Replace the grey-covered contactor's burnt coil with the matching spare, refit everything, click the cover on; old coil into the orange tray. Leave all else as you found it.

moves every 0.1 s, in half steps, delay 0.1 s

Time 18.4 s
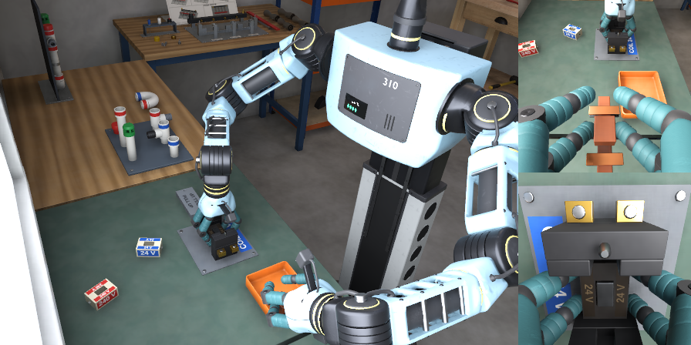C535 R481694460500600500412500452034t519475630i519526631m481526631r481475630e483638536 L515650377461557572588500548015t519515631i519484631m481484631r481516631e600628380

R503494503t500523491i500464483m500465483r500534484 Lm500507498
R501476502t500521492i500466485m500467485r500532486 Lr500492497
R501454502t500520493i500468486m500468486r500531487
R501430502i500468487m500469487r500530487e482476494
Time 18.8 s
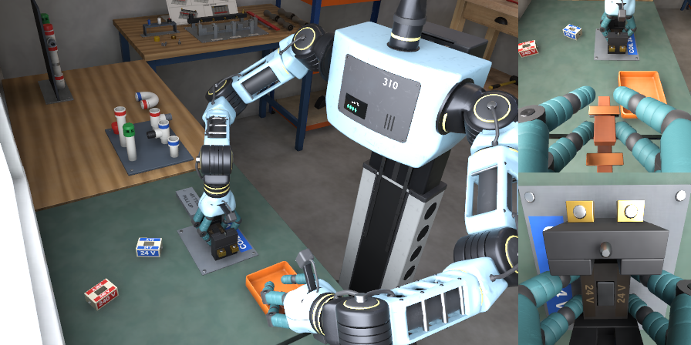C535 R481692460500600500412500452033t519476630i519525631m481525631r481476630e483638536 L515650377461557572588500548015t519515631i519484631m481484631r481516631e600628380

R503414500t500519493i500469487
R506406498t500519494r500529488
R512410490m500470488
R531432472e490486456 Lm500508498
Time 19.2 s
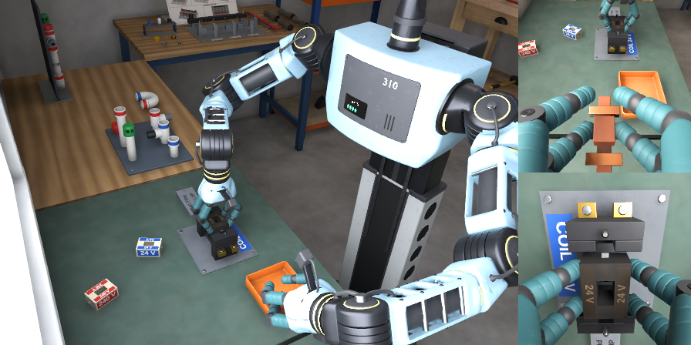C535 R482680459500600500412500452033t519476630i519526631m481525631r481476630e480634535 L515650377461557572588500548015t519515631i519484631m481484631r481516631e600628380

R550456451e490486435
R572480427e500494412 Lr500492498
R586494410t500518494i500470488r500528489e507494396
R596506399e515494386
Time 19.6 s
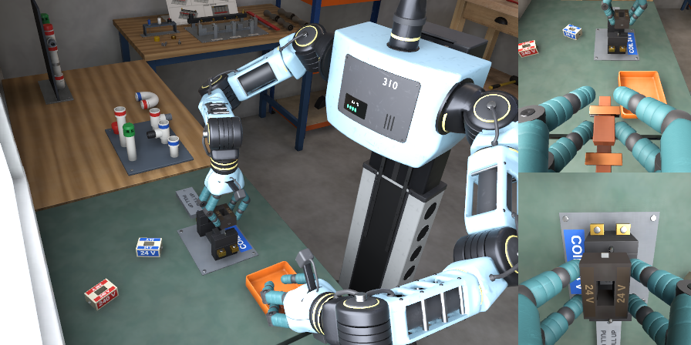C535 R489673452500600500412500452033t519476630i519525631m481525631r481476630e479632524 L515650377461557572588500548015t519515631i519484631m481484631r481516631e600628380

R600516396e528498383
R600528398e540506386
R599538400e553512391
R594548404e560514400 Lm500509497
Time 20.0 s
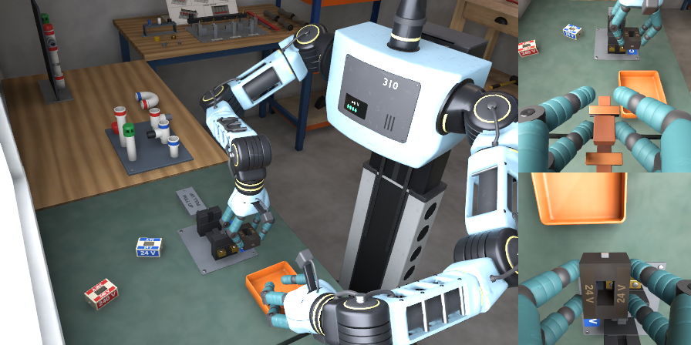C535 R504676436500600501412500452034t519476630i519525631m481525631r481476630e485633506 L515650377461557572588500548015t519515631i519484631m481484631r481516631e600628380

R589552410 Lr500491497
R575546427
R558536444 L501498504
R536522468
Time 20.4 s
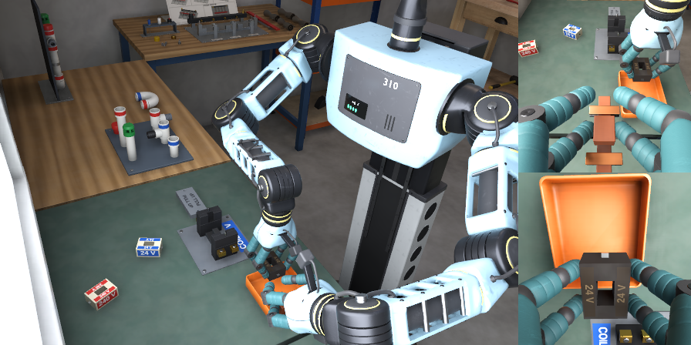C535 R517683422500600501412500452034t519476630i519525631m481525631r481476630e494634493 L515650377461557572588500548015t519515631i519484631m481484631r481516631e600628380

R518512485
Lm500509496r500491496
hold
hold
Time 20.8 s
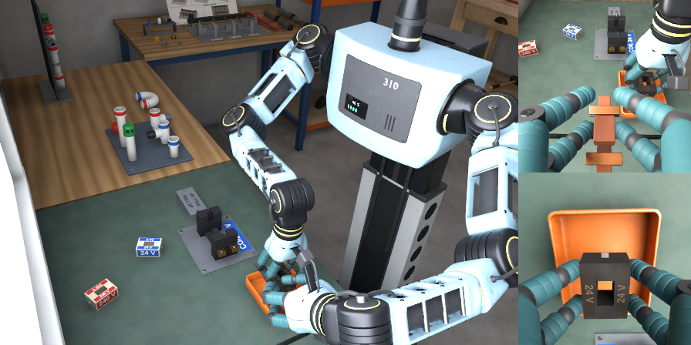C535 R520686419500600501412500452034t519476630i519525631m481525631r481476630e496635491 L515650377461557572588500548015t519515631i519484631m481484631r481516631e600628380

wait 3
R498498504
Lr500491497
Lm500510497
hold
hold
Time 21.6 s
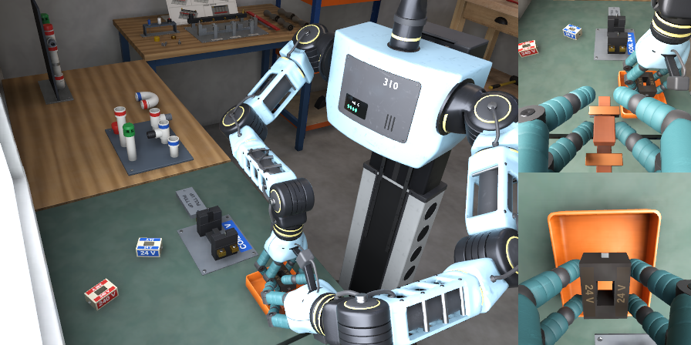C535 R520686419500600500412500452034t519476630i519525631m481525631r481476630e496635491 L515650377461557572588500548015t519515631i519484631m481484631r481516631e600628380

R501512504
R499528506
R499540506
R501544504
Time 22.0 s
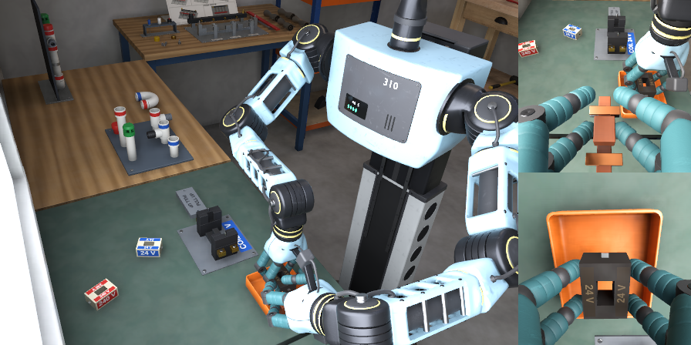C535 R520688419500600500412500452034t519476630i519525631m481525631r481476630e496636492 L515650377461557572588500548015t519515631i519484631m481484631r481516631e600628380

R501544504 Lr500490497
R501540504
hold
R500514503
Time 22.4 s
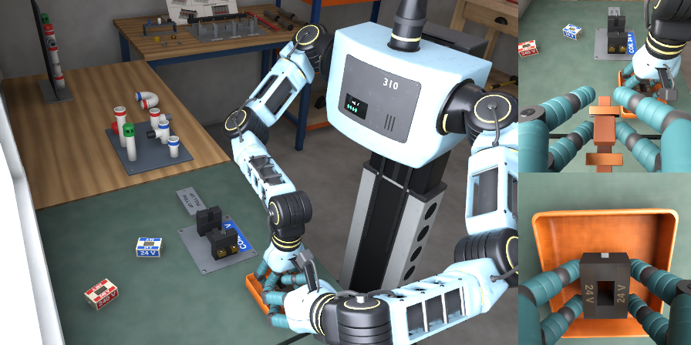C535 R520695419500600501412500452034t519476630i519525631m481525631r481476630e498638492 L515650377461557572588500548015t519515631i519484631m481484631r481516631e600628380

hold
hold
hold
Rt500509498i500484496m500484496r500515496
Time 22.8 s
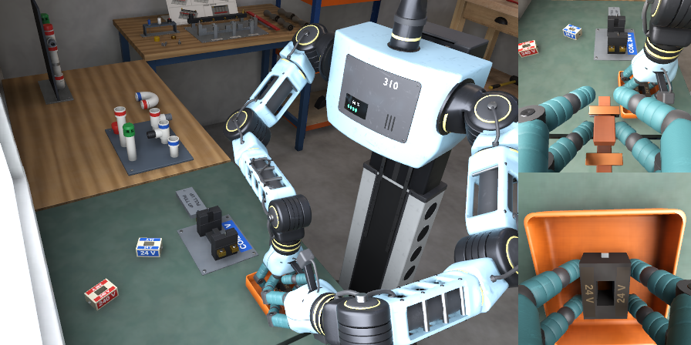C535 R520696419500600500412500452036t519474630i519527631m481526631r481474631e498638492 L515650377461557572588500548015t519515631i519484631m481484631r481516631e600628380

Rt500499500i500500501m500499500r500499500
Rt500498500i500502500m500502500r500498500
Rt500496500i500504500m500504500r500496500
Rt500495500i500505500m500506500r500495500
Rt500495500i500505500r500495500 Lm500511497
Ri500503500
hold
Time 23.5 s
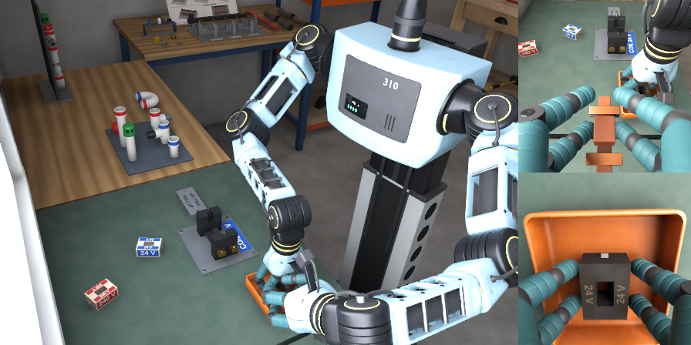C535 R520696419500600500412500452046t519469630i519531631m481532631r481469631e498638492 L515650377461557572588500548015t519515631i519484631m481484631r481516631e600628380

R500486503
R500464503 Lr500489496
R494440505499498498500
R481422511499494498500 Lm500510496
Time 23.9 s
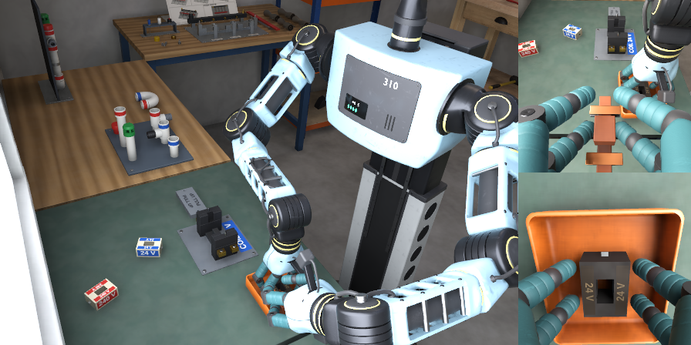C535 R520693419500600500412500452048t519468630i519532631m481533631r481468631e497637492 L515650377461557572588500548015t519515631i519484631m481484632r481516631e600628380

R455418521500482500500e456464516
R420426535500470500500
R393438547500458500500
R376448554500452500500 Lm500510496
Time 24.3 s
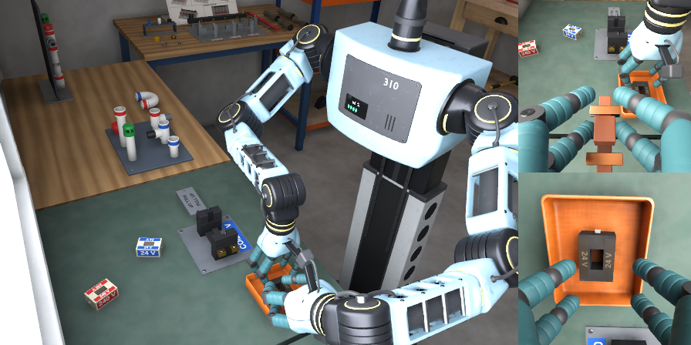C535 R513682422500600500417500444048t519468630i519532631m481533631r481468631e489632497 L515650377461557572588500548015t519515631i519484631m481485631r481516631e600628380

R368454558500448500500
R367462559501446502500 Lr500488496
R365470560501446502500
R364480559501446502500
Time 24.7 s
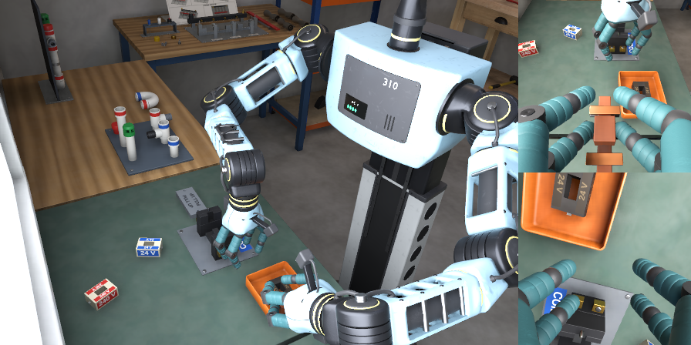C535 R492675430500600499436500423048t519468630i519532631m481533631r481468631e480627507 L515650377461557572588500548015t519515631i519484631m481484631r481516631e600628380

R364492559500446500500 Lm500510495
R364502559500446500500
R364516559501446502500
R365530560501446502500 Lm500511496
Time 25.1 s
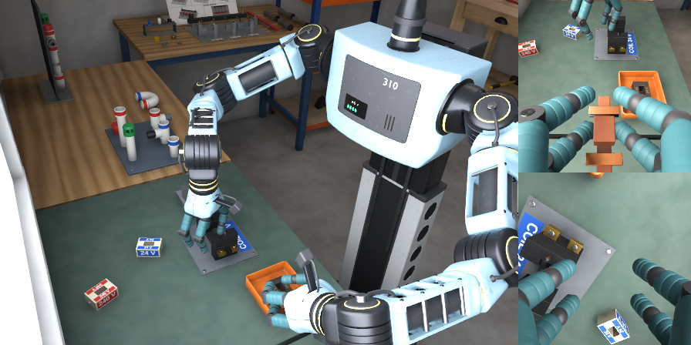C535 R471674439501600500460500408048t519468630i519532631m481533631r481468631e476623516 L515650377461557572588500548015t519515631i519484631m481484631r481515631e600628380

R368544558501446502500
R371552558498448501500
R386552551498454501500
R408546543500462503500e499494498
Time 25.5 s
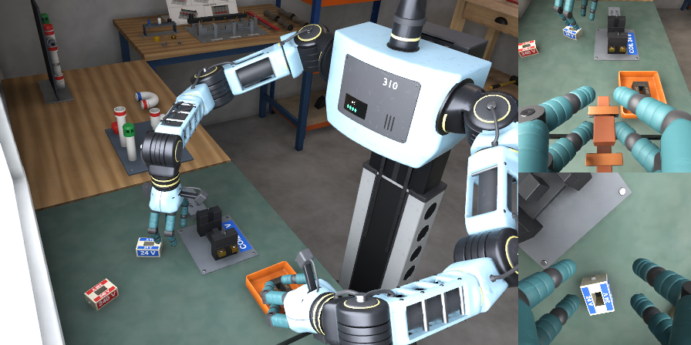C535 R451680447501600500487500401048t519468630i519532631m481533631r481468631e475622520 L515650377461557572588500548015t519515631i519484631m481484631r481515631e600628380

R436534530500474503500
hold
Lm500512497
hold
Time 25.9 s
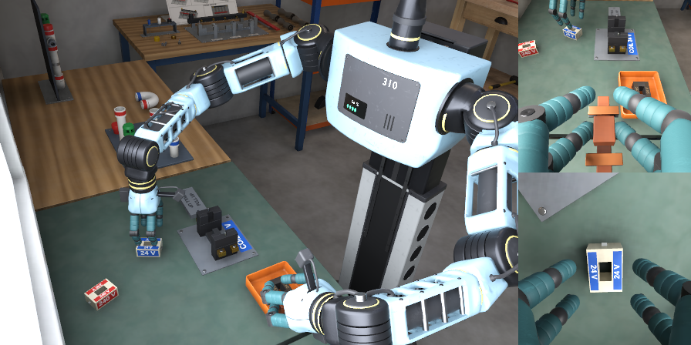C535 R441686451501600500501500400048t519468630i519532631m481533631r481468631e475621520 L515650377461557572588500548015t519515631i519484631m481484631r481515631e600628380

R500500503
hold
hold
R503512500500498500500t500498500i500502500m500501500r500498500 Lr500489495
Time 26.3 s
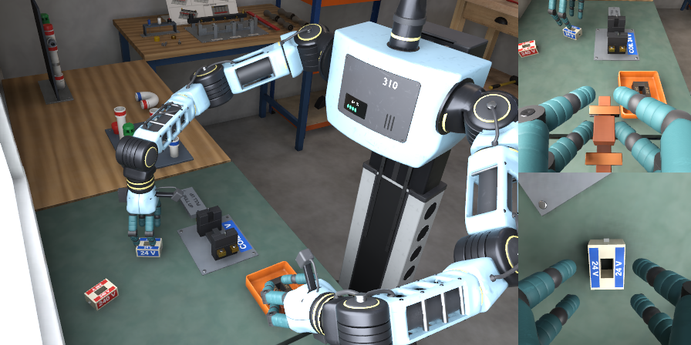C535 R440686451500600500501500400048t519468630i519532631m481533631r481468631e475621520 L515650377461557572588500548015t519515631i519484631m481484632r481516631e600628380

R504526499
R504540499
R503546500m500501500
R503546503 Lm500512495
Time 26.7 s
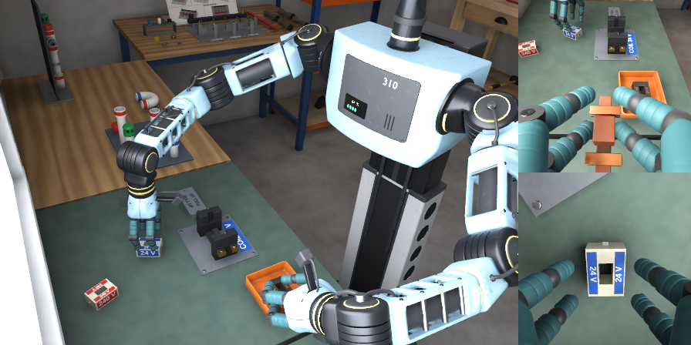C535 R441691451500600500502500400051t519466630i519534631m481533631r481466631e476623519 L515650377461557572588500548015t519515631i519484631m481484632r481515631e600628380

R503540503 Lr500489496
R504526502
hold
R501506502
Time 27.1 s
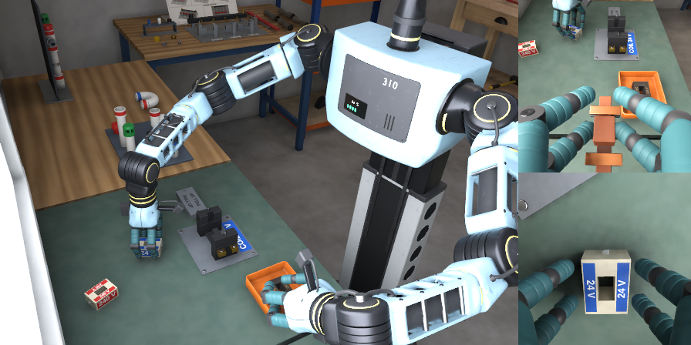C535 R441696451500600500502500400051t519466630i519534631m481534631r481466631e477625517 L515650377461557572588500548015t519515631i519484631m481484631r481516631e600628380

hold
hold
hold
Rt500506500i500494500m500494500r500506500
Rt500503500i500495500m500495500r500504500
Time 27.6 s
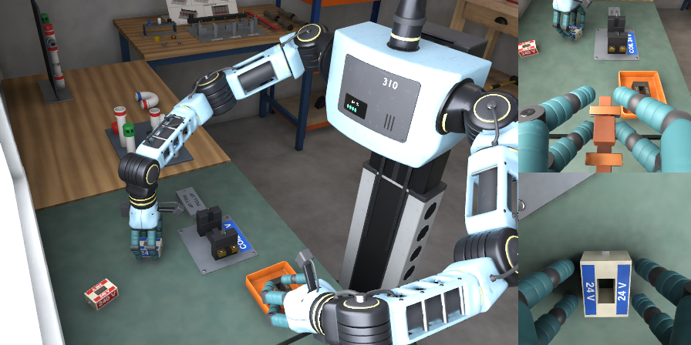C535 R441697451500600500502500400051t519466630i519534631m481534631r481466631e477625517 L515650377461557572588500548015t519515631i519484631m481484631r481516631e600628380

Rt500513498i500480496m500480496r500519496
R503498503t500504500i500495500m500495500r500504500
Rt500504501i500496501m500496501r500500501 Lm500512495
Rt500508498i500486496m500485496r500515496 Lr500489497
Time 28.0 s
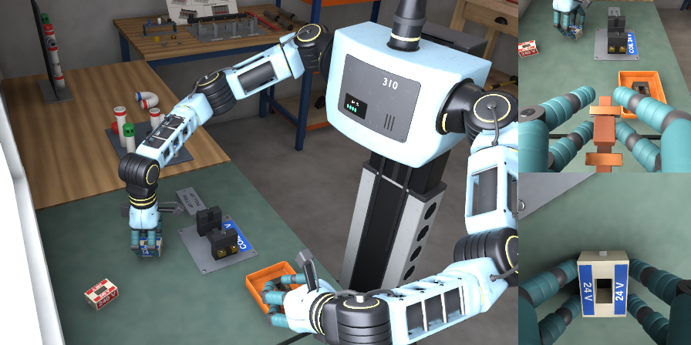C535 R441697451500600500502500400037t519473630i519526631m481526631r481473630e477625517 L515650377461557572588500548015t519515631i519484631m481484631r481516631e600628380

Rt500520493i500468486m500468486r500533487
Rt500528488i500458476m500458477r500543477
R501494502t500526490i500461480m500461480r500540480 Lr500488496
R501474502t500524491i500463481m500463481r500538481
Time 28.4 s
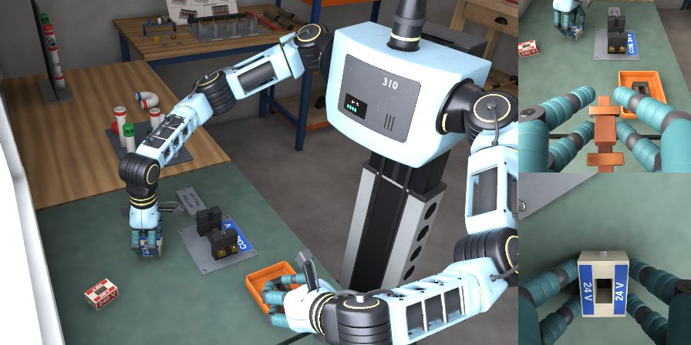C535 R441697451500600500502500400033t519475630i519524631m481524631r481475630e477625517 L515650377461557572588500548015t519515631i519484631m481485631r481516632e600628380

R504450502500502500500t500523492i500464482m500464482r500537483 Lr500487496
R514430504500510500500t500522492m500465483r500536484 Lm500511496
R528420508500518500500i500465483r500535484
R543424511500530500500i500466484m500466484 Lr500487495
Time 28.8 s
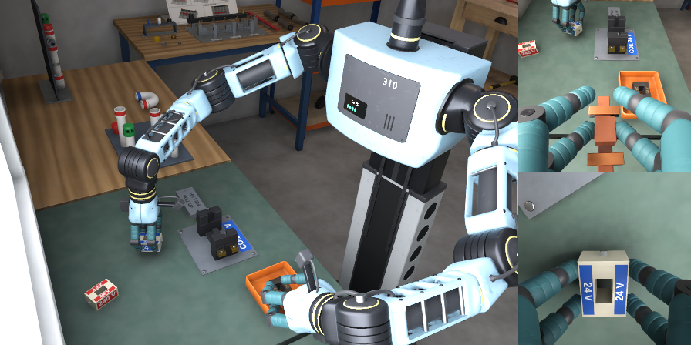C535 R442690451500600500500500400033t519475630i519524631m481524631r481475630e475623520 L515650377461557572588500548015t519515631i519484631m481485631r481516632e600628380

R556430514500542500500
R565440516502550499500e492488538
R569444518502554499500e494490536 Lm500511496
R572452518502554499500e496492532
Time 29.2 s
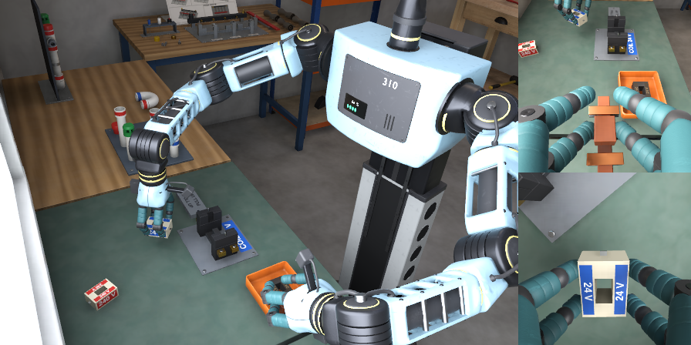C535 R449679453499600500479500402033t519475630i519524631m481524631r481475630e474621527 L515650377461557572588500548015t519515631i519484631m481485631r481516632e600628380

R574460517500554500500 Lr500487494
R574472517500554500500t500521492r500534484
R574482517499556498500
R574490517500556497500t500521493
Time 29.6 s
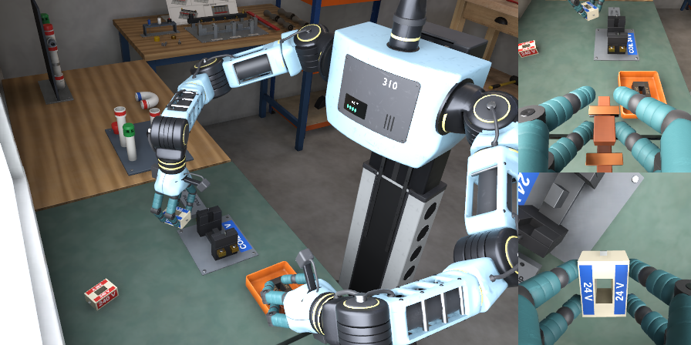C535 R460674455499600500452499412033t519475630i519524631m481524631r481475630e474621532 L515650377461557572588500548015t519515631i519484631m481484631r481516631e600628380

R572494518500556497500r500535484
R572494518502554499500
R572496518500554500500
R568498516500550500500
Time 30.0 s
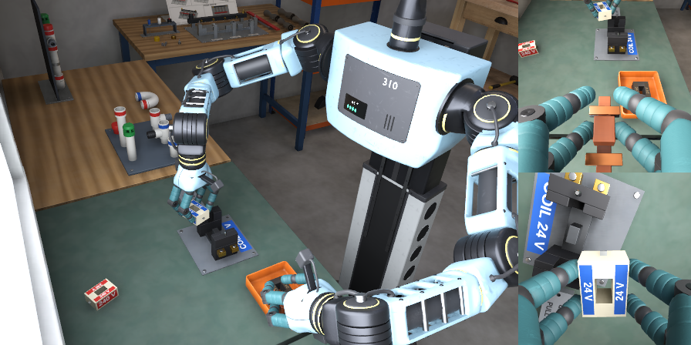C535 R471673458500600500429500430033t519475630i519524631m481524631r481475630e475623535 L515650377461557572588500548015t519515631i519484631m481484631r481515631e600628380

R560506515500546500500
R546526511500536500500
R533548509499526498500
R521562506
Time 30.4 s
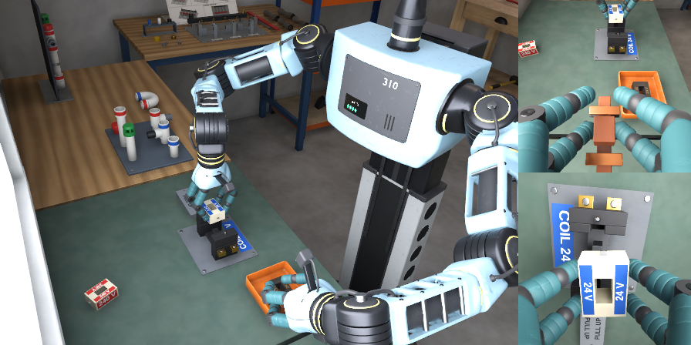C535 R480675460499600500414499448033t519475630i519524631m481524631r481475630e476626536 L515650377461557572588500548015t519515631i519484631m481484631r481515631e600628380

R511562504
R505546503 Lr500487495
R503526503500500500500
R503510503
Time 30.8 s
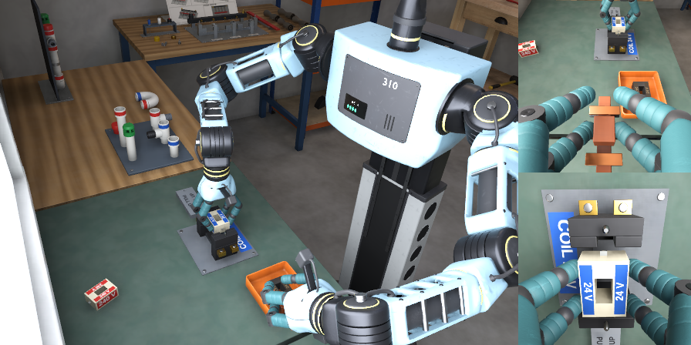C535 R481683460500600500412500452033t519475630i519524631m481524631r481475630e477629537 L515650377461557572588500548015t519515631i519484631m481484631r481515631e600628380

hold
hold
Lr500487496
hold
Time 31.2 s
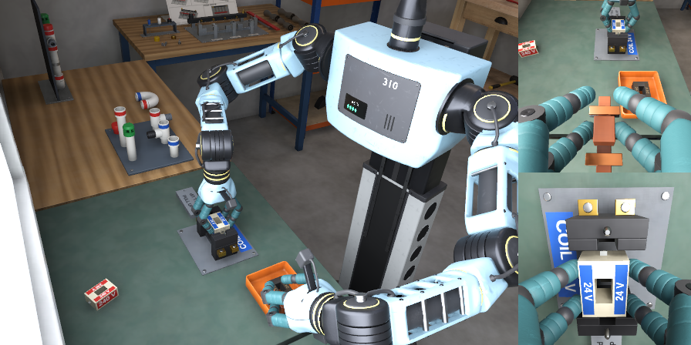C535 R481684460500600500412500452033t519475630i519524631m481524631r481475630e478629537 L515650377461557572588500548015t519515631i519484631m481484631r481516631e600628380

R498506501
R497514500 Lm500512496
R497526500
R499534498e502506493
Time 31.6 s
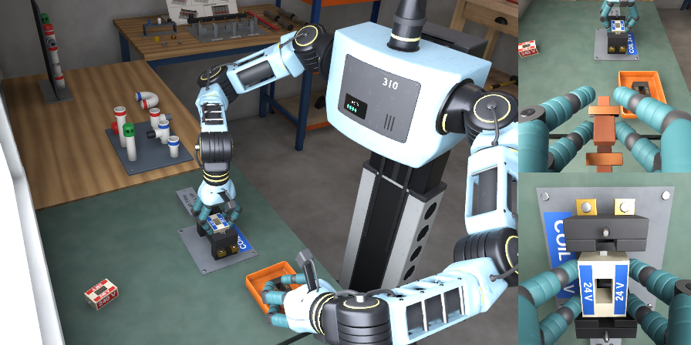C535 R481686460500600500412500452033t519475630i519524631m481524631r481475630e478629537 L515650377461557572588500548015t519515631i519484631m481484631r481515631e600628380

R500542500 Lr500488495
R501544502
R501532502
R501518502
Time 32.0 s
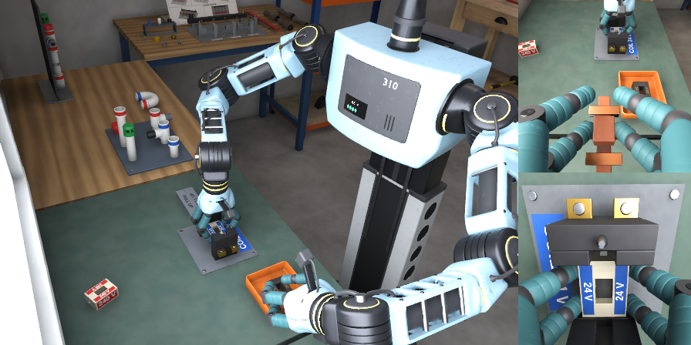C535 R481693460500600500412500452033t519475630i519524631m481524631r481475630e478631536 L515650377461557572588500548015t519515631i519484631m481484631r481515631e600628380

hold
Lm500513495
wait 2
Rt500511497i500482494m500482494r500519494
Rt500501500i500501500m500501500r500501500
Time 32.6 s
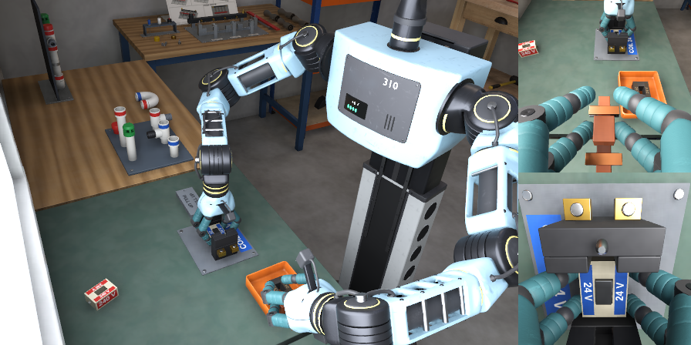C535 R481693460500600500412500452036t519474630i519526631m481526631r481474631e479631536 L515650377461557572588500548015t519515631i519484631m481484631r481515631e600628380

Rt500498500i500502500m500502500r500498500
Rt500496500i500504500m500504500r500496500
Rt500496500i500503500m500503500r500496500
hold
Ri500504500m500504500r500497500
Rt500498500
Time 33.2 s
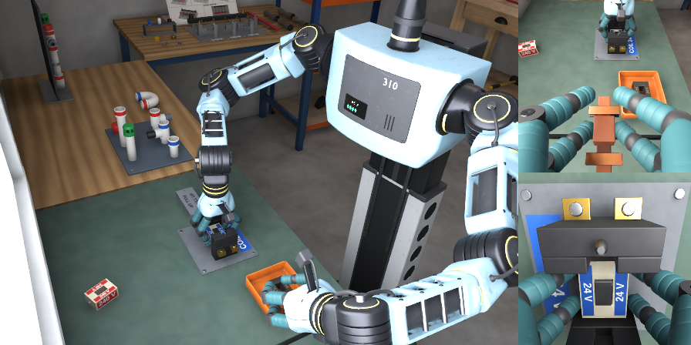C535 R481694460500600500412500452044t519470630i519530631m481530631r481469630e479631536 L515650377461557572588500548015t519515631i519484631m481484631r481515631e600628380

R503488503t500498500 L497500513r500489495
R501468502t500498501 L490504532
R501442502t500499501 L478510558497500500500
R501416502 L468516587496500498500m500513495e495532519
R499404506 L459520610496500498500
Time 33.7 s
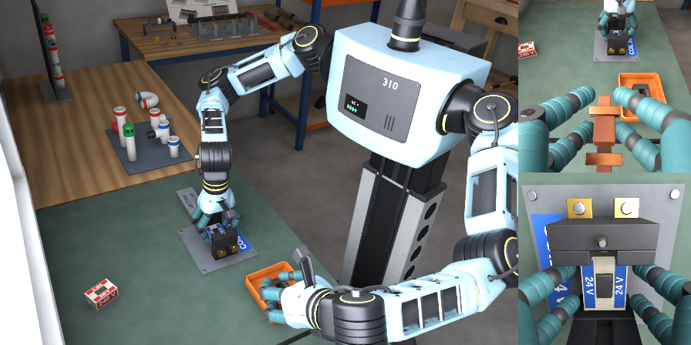C535 R481689460500600500412500452048t519467631i519532631m481532631r481468630e478629537 L513651382461558572588500548015t519515631i519484631m481484631r481516631e600630382

R496404514 L453522625495500497500
R484422534 L450524630m500513495
R471448558 L448524634494500499500r500488495
R455472584 L448526634494500499500
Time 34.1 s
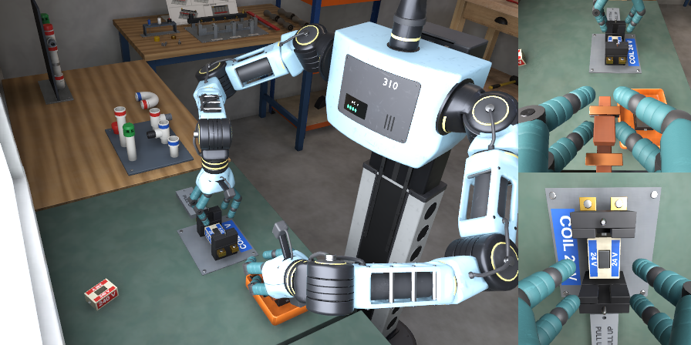C535 R480675462500600500412500452048t519467631i519532631m481532631r481468630e476624540 L506655400462560570588500548015t519515631i519484631m481484631r481516631e598636386

R445490606 L448524637493500498500
R440508618 L449524636
R438526622 L448524634495500497500
R441544617 L449526633496500498500r500488496
